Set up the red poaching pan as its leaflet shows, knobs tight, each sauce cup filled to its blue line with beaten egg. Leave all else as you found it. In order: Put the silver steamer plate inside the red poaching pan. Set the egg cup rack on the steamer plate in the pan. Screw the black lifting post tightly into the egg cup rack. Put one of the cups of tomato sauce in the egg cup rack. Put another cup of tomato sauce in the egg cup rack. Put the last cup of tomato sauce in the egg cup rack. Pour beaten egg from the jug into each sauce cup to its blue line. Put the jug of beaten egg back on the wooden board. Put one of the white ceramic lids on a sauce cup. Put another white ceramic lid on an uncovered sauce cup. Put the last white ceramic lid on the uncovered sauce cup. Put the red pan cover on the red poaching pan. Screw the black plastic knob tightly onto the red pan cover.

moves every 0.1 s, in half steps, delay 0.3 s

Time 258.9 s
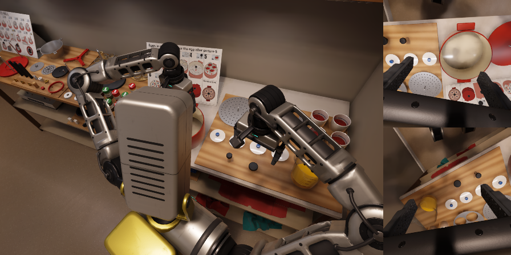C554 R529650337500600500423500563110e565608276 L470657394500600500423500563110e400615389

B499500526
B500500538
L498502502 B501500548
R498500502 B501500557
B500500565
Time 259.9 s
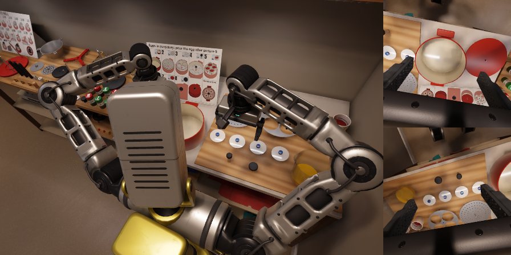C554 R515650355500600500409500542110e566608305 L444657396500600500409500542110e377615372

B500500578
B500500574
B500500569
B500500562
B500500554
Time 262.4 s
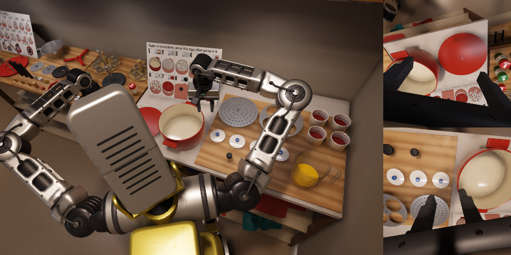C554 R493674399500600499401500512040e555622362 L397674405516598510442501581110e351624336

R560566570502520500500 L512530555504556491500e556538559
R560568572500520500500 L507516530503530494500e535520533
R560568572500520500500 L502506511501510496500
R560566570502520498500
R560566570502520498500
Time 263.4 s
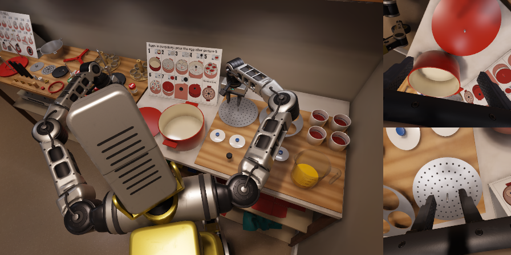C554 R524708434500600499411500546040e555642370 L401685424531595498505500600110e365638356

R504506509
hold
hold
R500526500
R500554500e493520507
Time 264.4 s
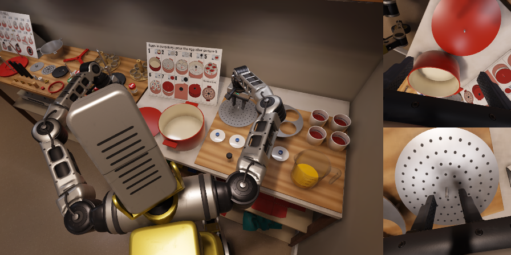C554 R532728444500600500416500554040e547653376 L401685425531595498505500600110e365638356

hold
hold
R500500500500500500460
hold
hold
hold
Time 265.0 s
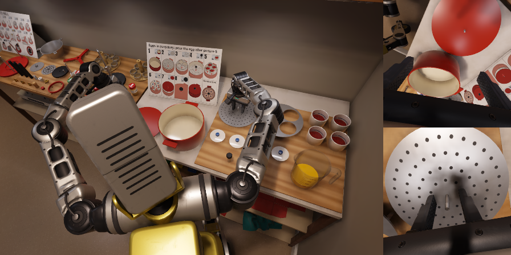C554 R532734444500600500416500554040e546657376 L401685424531595498505500600110e365638356

hold
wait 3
R500470500
R496436499
R486406497500500500500
R473400491
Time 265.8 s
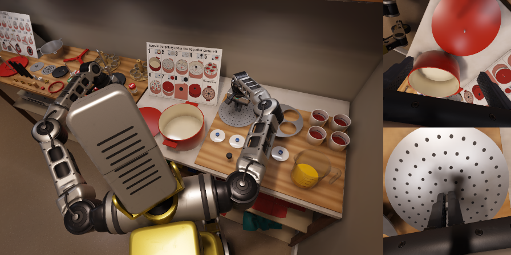C554 R532734444500600500416500554005e546657376 L401685425531595498505500600110e365638356

R452406483
R431424475e495450495
R412448468e486458499
R401470465
R397486463
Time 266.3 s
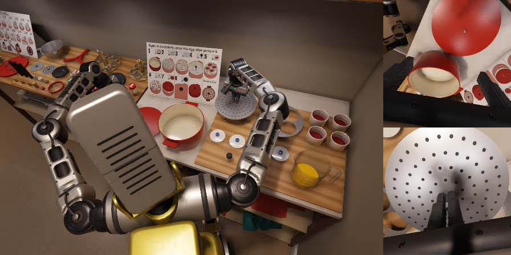C554 R528715443500600500416500554005e549646374 L401685425531595498505500600110e365638356

R395494462
R395498462
R395500462
R397500463e446484515
R397500463
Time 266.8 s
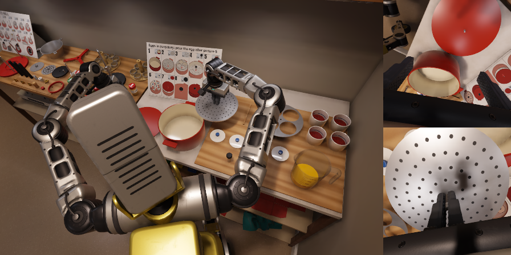C554 R504705434500600500416500554005e543639375 L401685425531595498505500600110e365638356

R397498463
R399498463
R416498470
R437498478
R466498488
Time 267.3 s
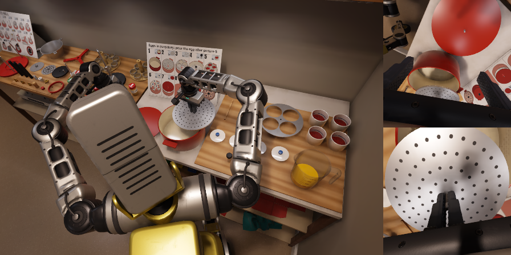C554 R476705424500600500416500554005e529636379 L401685425531595498505500600110e365638356

hold
R500498500
hold
R500504500
R500524500
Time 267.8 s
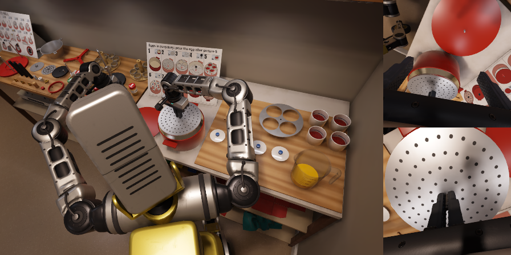C554 R459705418500600500416500554005e519636380 L401685425531595498505500600110e365638356

R500548500
R500572500
R502588500
R502588500e488540508
R502578500
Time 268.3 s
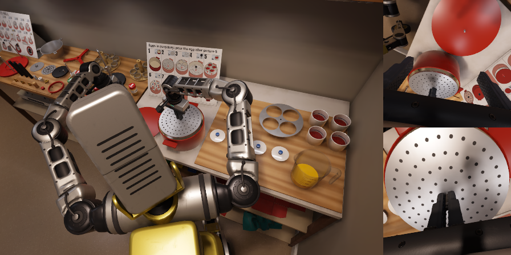C554 R459710418500600500416500554005e519639381 L401685425531595498505500600110e365638356

R500556500
R500536498
R500524500
R500520500500500498535
R500510500
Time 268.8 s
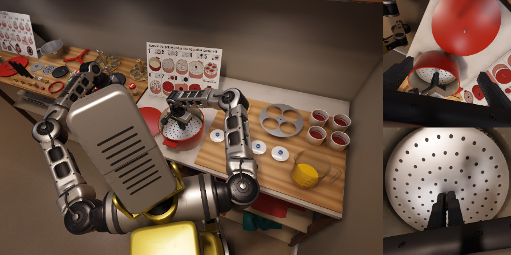C554 R459730418500600500416500554005e517649383 L401685425531595498505500600110e365638356

hold
hold
hold
hold
R500470500
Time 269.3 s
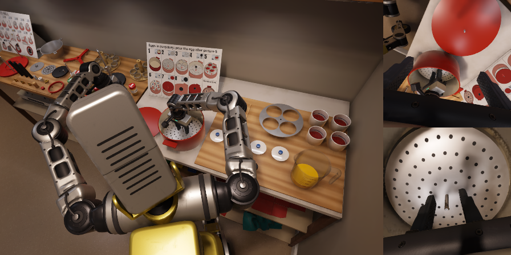C554 R459735418501600500416501554040e516651383 L401685425531595498505500600110e365638356

R500436500
R502406500
R508398499
R534402502500504500500
R563418501500510502500e558450482
R589450502498514500500
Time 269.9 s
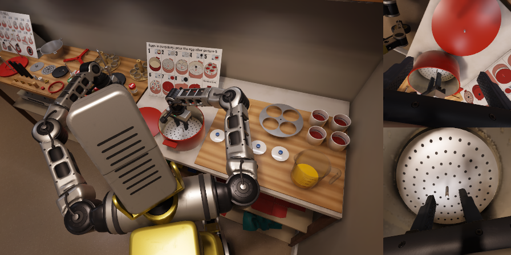C554 R460724418501600500416500554040e518645383 L401685424531595498505500600110e365638356

R603478503498516500500
R611496504498516500500
R613500505500516500500
R613504505500516500500e578502465
R613506505500516500519e570502464
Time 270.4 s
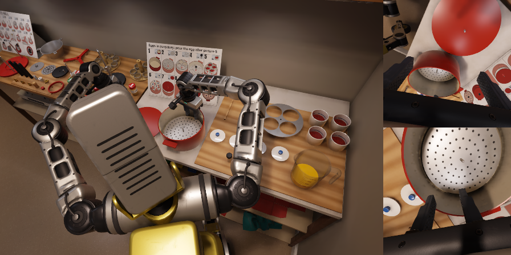C554 R477706418500600500421500562040e534635377 L401685424531595498505500600110e365638356

R613508505500516498500
R611508504500516498500
R611512504498516500500
R611514506500516500500
R611518504500516500500
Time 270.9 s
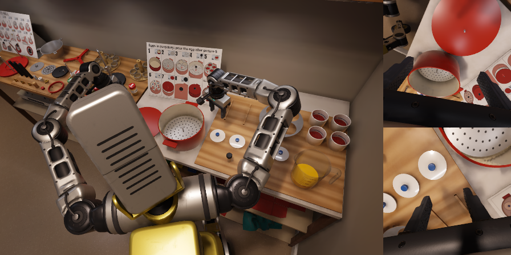C554 R507707420500600500431500573059e555636368 L401685425531595498505500600110e365638356

R611518504500516498500
R611518504500516498500
R611516504500516500500
R611516504500516500500
R611516504500518500500
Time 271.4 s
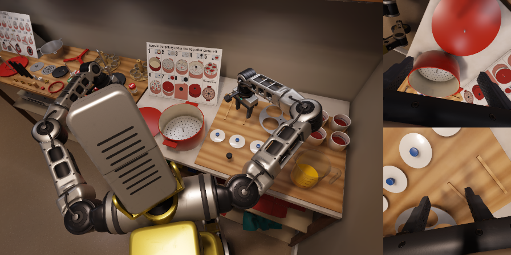C554 R537711421500600500443500582059e569642358 L401685424531595498505500600110e365638356

R611518504500516498500
R607516505500516498500
R591514504500514500500
R566510504500510500500
R536504503
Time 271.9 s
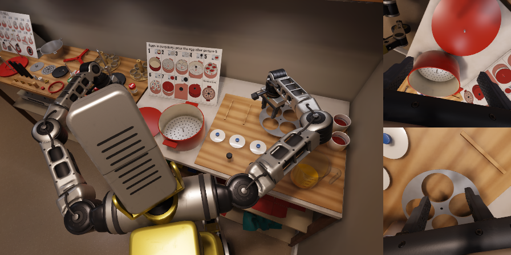C554 R566715422500600500456500590059e575647352 L401685424531595498505500600110e365638356

hold
R500500500
hold
R500504500
R500526500
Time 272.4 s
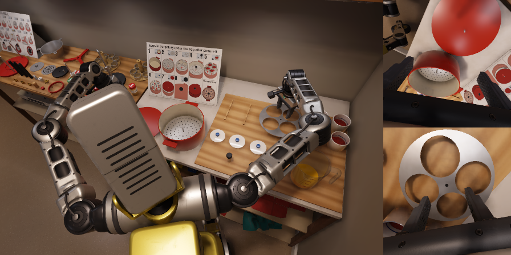C554 R581718423500600500462500593059e575650352 L401685425531595498505500600110e365638356

R500552500
R502564500
R500560500
R500546500
R500530500
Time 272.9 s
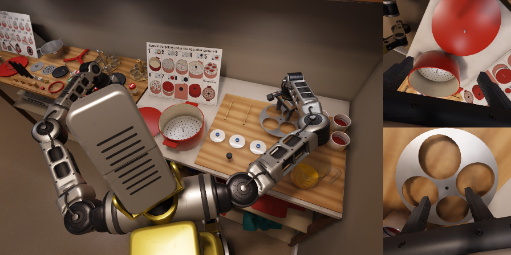C554 R581723423500600500462500593059e574651353 L401685424531595498505500600110e365638356

R500516500
hold
hold
R500500500500502500460
R500500500500502500460
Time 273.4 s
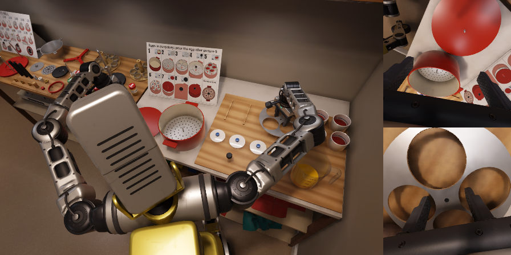C554 R581734423500600500462500593059e573656355 L401685425531595498505500600110e365638356

R500500500500500500460
R500500500500500500490
R500500500500500500490
R500500500500500500490
hold
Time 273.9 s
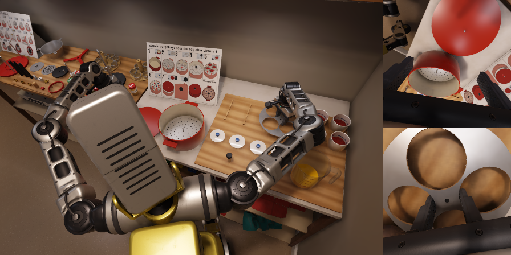C554 R581734423500600500463500593040e573656355 L401685425531595498505500600110e365638356

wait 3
R500470500
R496438499
R488410500e509460485
R474400499
R453406500
R431422498498498500500
